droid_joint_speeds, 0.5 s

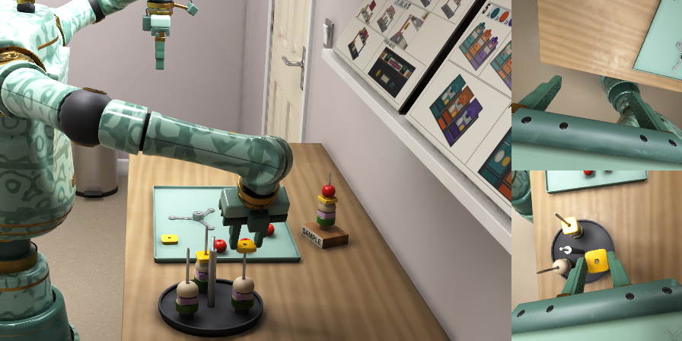R joints 106 63 -115 60 -84 103 -139, 492 -468 157, -5 45 -89, 99 14 1, 35. L joints 108 75 -75 124 163 -142 108, 348 342 302, 0 0 -100, 0 -100 0, 110. Torso joints 355. Base. Camera 312 -1795 771, 13 93 -34, 99 -12 5

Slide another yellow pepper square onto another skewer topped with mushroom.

[-0.11, -0.02, 0.02, -0.03, 0.05, -0.09, 0.00, 0.77, 0.00, 0.00, 0.00, 0.00, 0.00, 0.00, 0.00, 0.00, 0.000, 0.000, 0.000, 0.000]
